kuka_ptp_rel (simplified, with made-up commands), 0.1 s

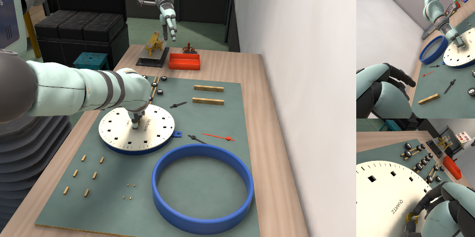R joints 93 43 -100 99 -78 32 138, 447 3 33, 0 1 -100, -4 100 1, 7, tips 15 25 90, 15 51 92, 5 37 53. L joints 64 97 -66 103 163 -46 -59, 491 310 171, 15 -27 -95, -45 84 -31, 48, tips 13 2 104, 13 -80 105, 5 -36 62. Torso joints 216. Base. Camera 622 -597 520, -8 79 -60, 99 12 3

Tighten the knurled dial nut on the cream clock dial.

R: PTP_REL {A1 -2.31, A2 -1.93, A3 3.98, A4 -4.52, A5 2.28, A6 9.94, A7 -16.08}
R: GRIP(9.4)
R: SET_thumb({thumb_x 0.1, thumb_y -1.9, thumb_z 0.2})
R: SET_index({index_x 0.2, index_y 2.1, index_z 0.2})
L: PTP_REL {A1 0.01, A2 0.03, A3 0.02, A4 -0.02, A5 0.06, A6 -0.05, A7 -0.01}
